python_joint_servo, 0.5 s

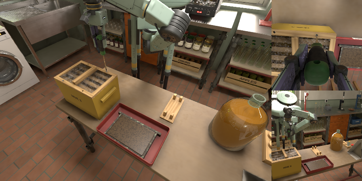R joints -21 124 54 105 46 109 -82, 454 -253 372, 1 0 -100, 37 93 0, 31. Torso joints 601. Base. Camera 1078 -5 686, -70 -9 -71, -12 99 -1
arm.servo_j([-0.368, 2.161, 0.940, 1.841, 0.800, 1.901, -1.429])
arm.gripper.move(0.031)
torso.move(0.601)
base.move(0.000, 0.000, 0.000)

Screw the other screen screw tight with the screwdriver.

arm.servo_j([-0.341, 2.133, 0.940, 1.846, 0.820, 1.920, -2.266])
arm.gripper.move(0.015)
